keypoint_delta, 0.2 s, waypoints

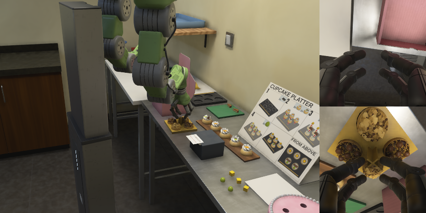R 128 666 1411, 12 97 23, -88 0 48, 24, tips 19 -20 147, 18 20 147, -18 20 146, -18 -20 146. L -60 580 1685, 0 100 0, 45 0 -90, 24, tips 18 20 147, 18 -20 147, -18 -20 147, -18 20 146. Base. Camera 724, 1 40 92, 100 -2 0

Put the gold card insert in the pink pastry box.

R500501499504500498497500502t500499501i500500501m500500500r500499501 L500500499502499497498499505t500500500i500500500m500500500r500500500 B500500500
